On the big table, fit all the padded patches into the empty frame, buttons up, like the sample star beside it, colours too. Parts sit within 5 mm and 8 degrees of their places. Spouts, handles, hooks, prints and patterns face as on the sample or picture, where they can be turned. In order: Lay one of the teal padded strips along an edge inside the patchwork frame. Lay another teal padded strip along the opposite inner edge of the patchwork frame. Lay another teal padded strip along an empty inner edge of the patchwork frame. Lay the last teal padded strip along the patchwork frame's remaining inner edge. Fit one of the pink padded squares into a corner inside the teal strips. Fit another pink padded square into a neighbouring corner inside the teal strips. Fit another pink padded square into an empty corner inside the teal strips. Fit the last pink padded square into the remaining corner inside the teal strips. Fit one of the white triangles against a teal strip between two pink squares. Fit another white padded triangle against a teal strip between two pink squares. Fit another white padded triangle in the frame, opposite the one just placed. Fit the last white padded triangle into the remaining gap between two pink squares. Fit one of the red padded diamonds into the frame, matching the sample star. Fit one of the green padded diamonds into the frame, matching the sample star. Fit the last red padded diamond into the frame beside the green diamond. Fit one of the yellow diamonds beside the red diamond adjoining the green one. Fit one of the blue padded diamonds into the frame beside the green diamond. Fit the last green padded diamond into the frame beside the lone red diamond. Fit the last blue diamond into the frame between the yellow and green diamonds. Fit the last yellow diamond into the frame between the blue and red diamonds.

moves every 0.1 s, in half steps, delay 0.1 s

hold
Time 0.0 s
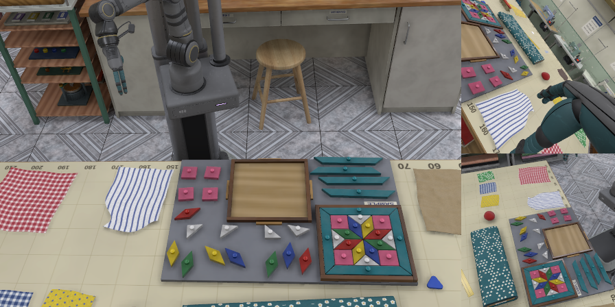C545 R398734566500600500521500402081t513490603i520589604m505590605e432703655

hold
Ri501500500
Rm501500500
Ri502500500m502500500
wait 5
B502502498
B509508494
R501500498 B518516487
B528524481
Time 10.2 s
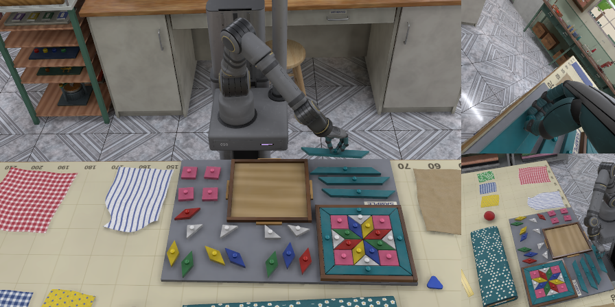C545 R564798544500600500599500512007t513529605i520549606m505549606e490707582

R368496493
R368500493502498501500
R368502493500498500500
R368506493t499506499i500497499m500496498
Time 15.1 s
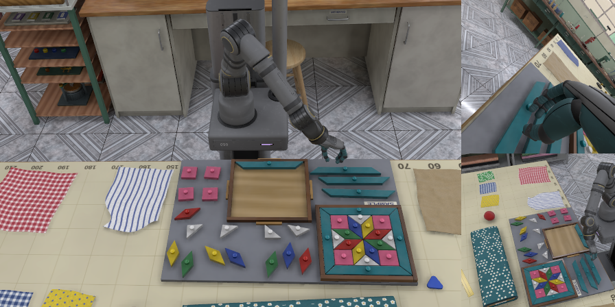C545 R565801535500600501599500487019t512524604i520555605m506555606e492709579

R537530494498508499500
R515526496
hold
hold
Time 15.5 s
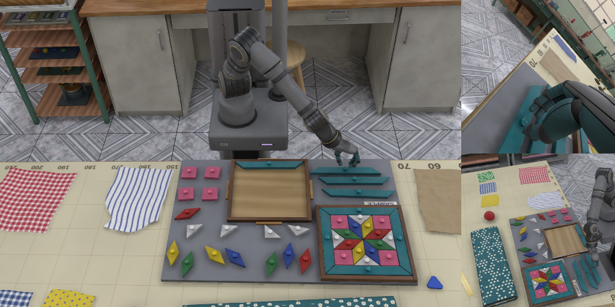C545 R574805534500600500598500481019t512524604i520555605m506555606e497712574

hold
hold
R498506499
R498514499
R498522499
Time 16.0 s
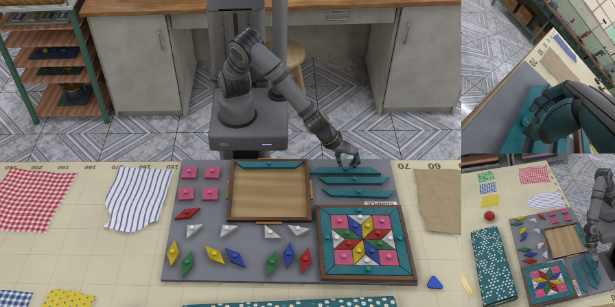C545 R574806534500600500598500481019t512524604i520555605m506555606e497712573

R498522499
R498516499
hold
hold
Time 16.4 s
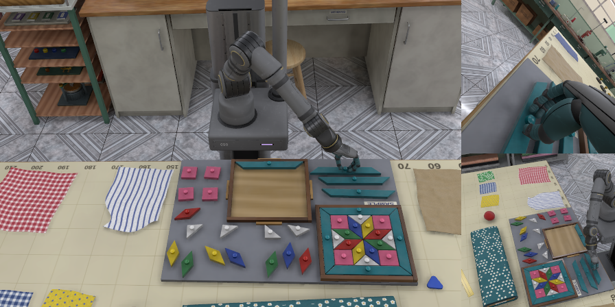C545 R574809534500600500598500481019t512524604i520555605m506555606e497714571

Rt500503500i500497500m500497500
Rt500505500i500494500m500494500
hold
Rt500505500i500494500m500494500
Rt501500500i500494500m500494500
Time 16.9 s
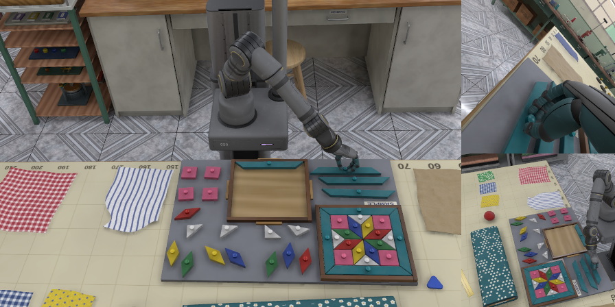C545 R574810534500600500598500481012t512526605i520550606m506550606e497714571

R498500499t500499500i500497500m500494500
Rt501504499i499498499m500499499
Rt500507498m499500498
R496498498t501509498i499497499m499499499
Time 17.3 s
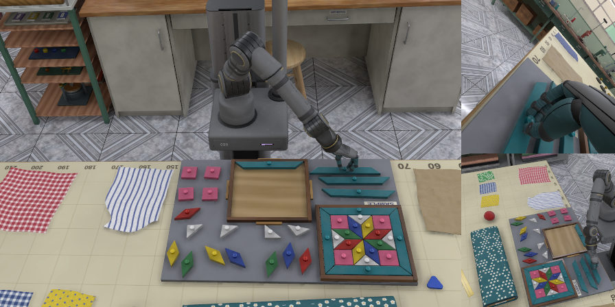C545 R574810534500600500598500481009t512525605i521547606m506546606e497714571

R498484499i499497499
R497466496
R485448490
R468440480
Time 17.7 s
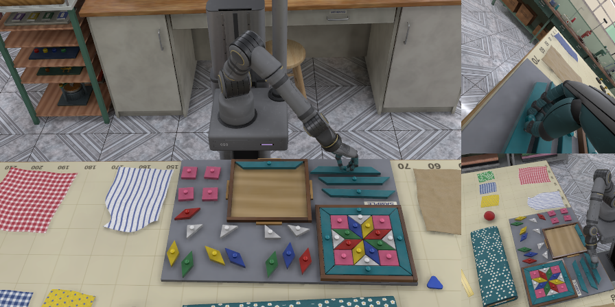C545 R574808534500600500598500481008t512528605i520548606m505547606e497713572

R438448463
R415460447
R398476436
R391486433
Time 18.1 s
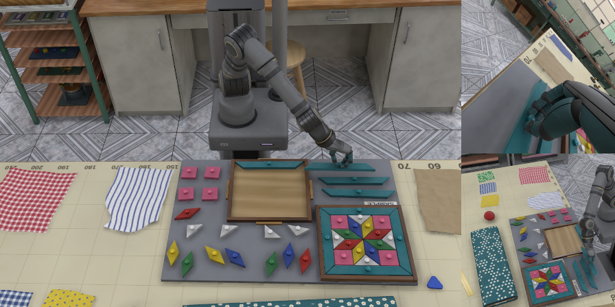C545 R566799529500600500598500481007t512528605i520548606m505547606e492710577

R390492430t500506499
R389494432
R389498432502498501500
R389500432
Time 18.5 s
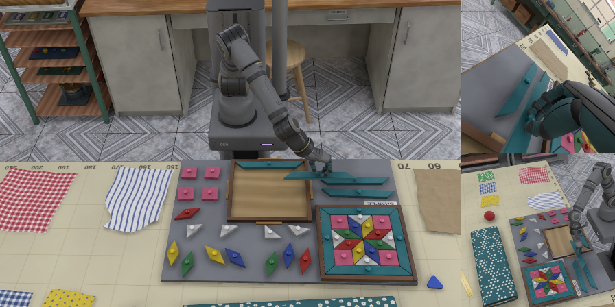C545 R548797517500600500598500481007t512528605i520548606m505547606e486709576

R390502430
R390504430
R391506433
R392508433
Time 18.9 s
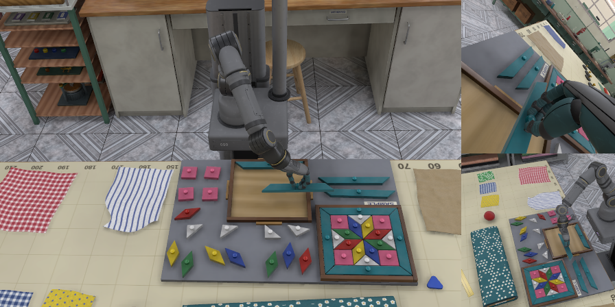C545 R529797506500600501598500482007t512528605i520548606m505547606e480712571

R400510440
R415514447
R442524465
R466534479
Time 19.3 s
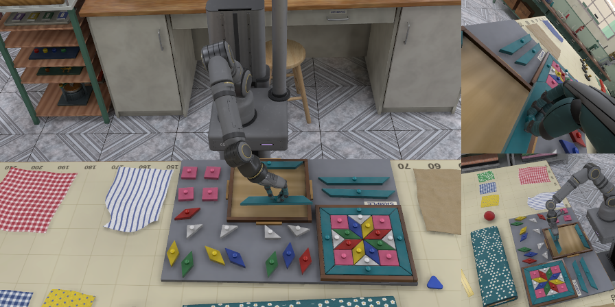C545 R512799495500600501598500482007t512528605i520548606m505547606e474717565

R485528490
hold
hold
hold
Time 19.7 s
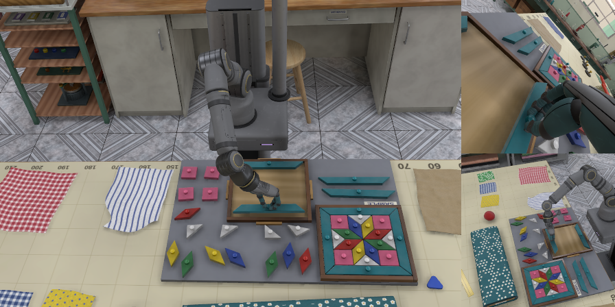C545 R508804492500600501598500482007t512528605i520548606m505547606e472720562

hold
R500500500
hold
R502502501
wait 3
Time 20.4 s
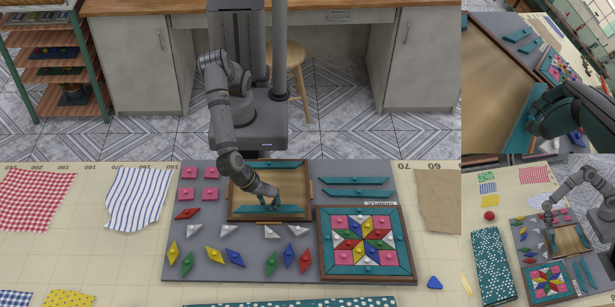C545 R508804492500600500598500482007t512528605i520548606m505547606e472720562

hold
R500500500
R500504500
R501514503
R499522502
R499524497
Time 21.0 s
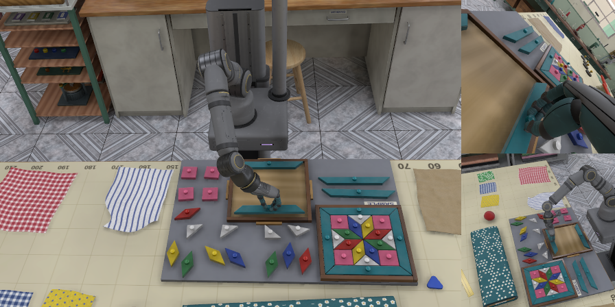C545 R509805493500600501598500482007t512528605i520548606m505547606e472720562

R499518493t499505498m500497498
R498512490
R499506493
R498502495
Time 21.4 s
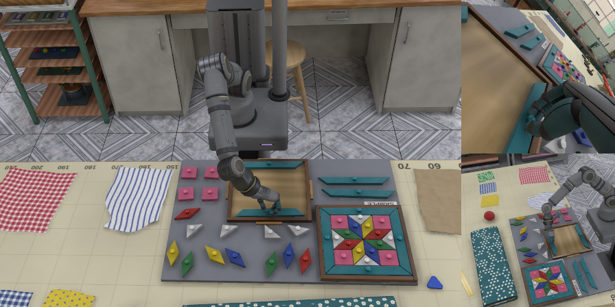C545 R509808492500600501598500482007t511528605i520548606m505547605e472722560

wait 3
R498504499t500504499i500498499m500499499
Rt500501500i500499500m500499500
Rt500499500i500501500m500501500
R498502499t500498500i500502500m500501500
